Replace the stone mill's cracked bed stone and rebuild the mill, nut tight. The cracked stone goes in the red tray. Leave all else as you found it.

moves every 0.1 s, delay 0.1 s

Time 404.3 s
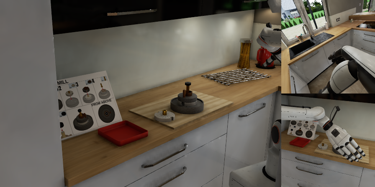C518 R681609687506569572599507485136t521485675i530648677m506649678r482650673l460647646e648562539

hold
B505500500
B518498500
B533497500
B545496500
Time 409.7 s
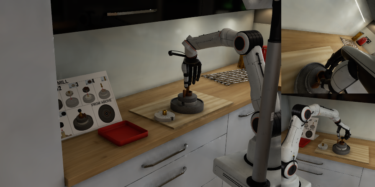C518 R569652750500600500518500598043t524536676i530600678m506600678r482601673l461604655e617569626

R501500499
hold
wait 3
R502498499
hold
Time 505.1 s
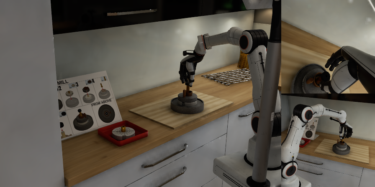C518 R569650752500600500462500593050t522528677i530600678m505600678r482601673l461604655e622568627

R482499500500498500500t501504500
R477499507500498500500
R482500518500498500500t500506499
R494500525500497501500t499505499
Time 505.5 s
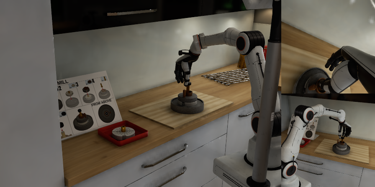C518 R563650753501600500460500592049t524529677i530600678m505600678r482601673l461604655e620570630

R507500528t498504499
R520499519501498501500t496502500
R529499504501497501500t496500500
R528499489t497497500
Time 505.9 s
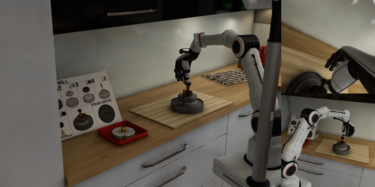C518 R565650764500600499456501590040t523538676i530600678m505600678r482601673l461604655e618575639

R522500477501498500500t497493501
R507501471500498500500t499491501
R494500471499498500500t501490502
R481500479499498500500t505493501
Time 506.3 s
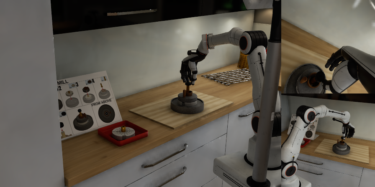C518 R572650755500600501453499588045t516533676i530600678m505600678r482601673l461604655e623570631

R474500490500498500500t506498501
R475501503499498500500t505502500
R481500516499498500500t503505500
R492499524500497500500t501506499
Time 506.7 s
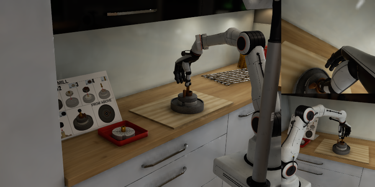C518 R562650753500600500451500587052t523526677i530600678m505600678r482601673l461604655e621570631

R504499528t499507499
R517499521501498501500
R529499509501497501500t493503500
R530499492t494498500
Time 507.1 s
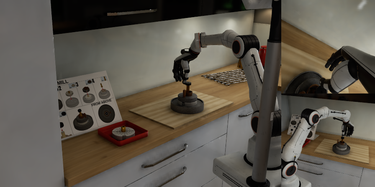C518 R564650763500600500447501585040t526538676i530600678m505600678r482601673l461604655e619576640

R524500479500498500500t494493501
R511501472500497500500t498490501
R497501470500497500500t501489502
R492500474t504492501
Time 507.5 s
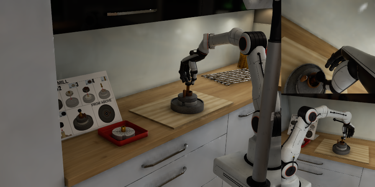C518 R572650755500600501444500583044t516534676i530600678m505600678r482601673l461604655e624571633

R497499480t506497501
R503499488t503500500
R503499495t501503500
hold
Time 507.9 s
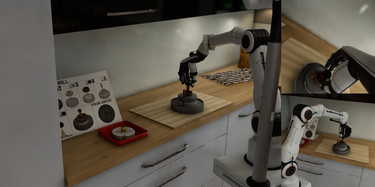C518 R570650748500600501444499583049t521529677i530600678m505600678r482601673l461604655e624567627

Rt500503500
hold
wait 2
R501498499
hold
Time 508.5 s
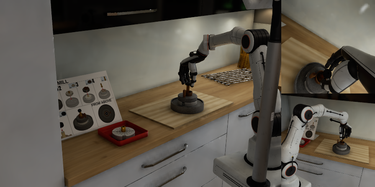C518 R570650748500600500444500583045t521533677i530600678m505600678r482601673l461604655e624567627

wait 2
Rt500504500i500498501m500496500r500496500l500497500
Rt500509500i500493501m500490500r500490500l500491500
Rt500512500i500489500m500488500r500487500l500488500
Rt500505499i500497499m500498499r500493500l500493500
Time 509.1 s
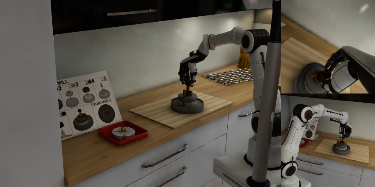C518 R570650748500600500444500583038t521537677i530597678m505596678r482597673l461600655e624567627

R501500499t501515495i499493497m500497497l500497500
Rt503528489i499486495m501493496
R501499499500502500500t503527491
R501498500500509500500t502523492m501491497r500499500l500499500
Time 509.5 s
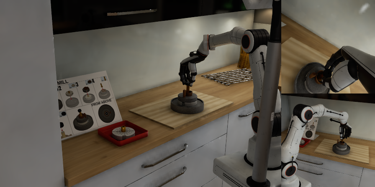C518 R570650748500600500443500583027t522545675i530592677m505593677r482590673l461593655e624567627

R500498500500517500500t502522493
R500498500500520500500
R500498500501521499500t505527491i499485496m500490497
R500498500501521499500t506531489i499483495m500489496
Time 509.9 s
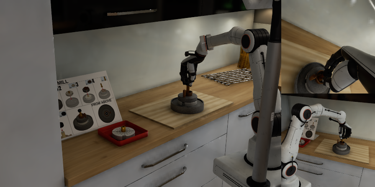C518 R570650748499600499462500593026t519545675i530591677m506593677r482589673l461592655e623567624

R501498501500520499500t507524492i498487496m500490497
R501498501500520499500t508527491i498486496
R501498501500521499500t510531489i498484495m500488496
R501498501500521499500t511535486i498482494
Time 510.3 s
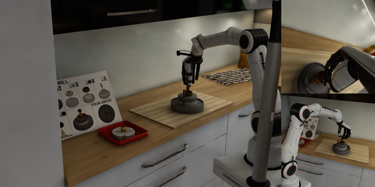C518 R569650748499600500488500599025t517545675i531590677m506593678r482589673l461592655e621567624

R502498501500519499500m501488495
R502498500500512499500t513535486i498483494m501487495
R503498500t515536486
hold
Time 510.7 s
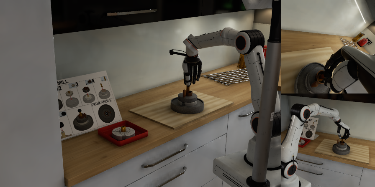C518 R569650749499600500517500599025t514546675i531589677m506594678r482589673l461592655e618568625

Rt517535486
Rt513525492i498489497m500490497
Rt504507498i499497499m500497499
Rt500499500i500501500m500501500r500501500l500501500
Rt500499500i500501500m500501500r500502500l500502500
Rt500499500i500502500m500502500r500503500l500503500
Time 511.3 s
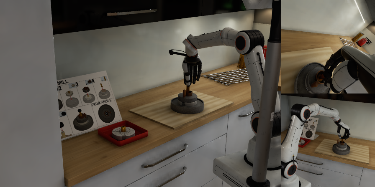C518 R569650749500600500517500599027t513543675i532590677m506594678r482589673l461592655e617568625

Rt500499500i500502500m500503500r500503500l500503500
Rt502493500i500506500m500506500r500508500l500508500
Rt505485501i499514500m500511500r500513500l500514500
Rt506484501i498516500m500511500r500514500l500515500
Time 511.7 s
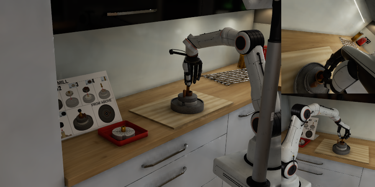C518 R570650749500600500518500598034t514540675i532594677m505598678r482594673l461596655e617568625

Rt505490501i498509501m500506500
hold
Ri500499500
R501498499
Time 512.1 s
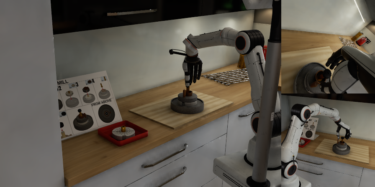C518 R570650749500600500518500598061t520525676i530608678m505608678r482607673l461611655e617568625

R501494499t501501500
R502488497
R504478490
R508471481501500500500
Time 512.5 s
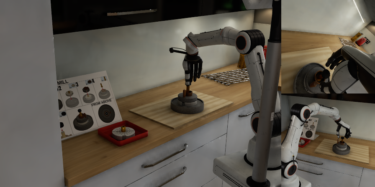C518 R570646748500600500518500598060t521526677i530607678m505608678r482608673l461611655e618568625

R514471469504500502500
R518476460508500504500
R519482459512500505500
R518488460514500506500
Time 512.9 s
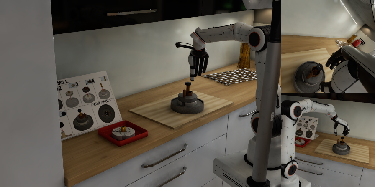C518 R575636737497600507518493598060t521526677i530607678m505608678r482608673l461611655e626561609

R518492461514500506500
R518492461514500506500
R517492462514500506500
R516494466513500506500
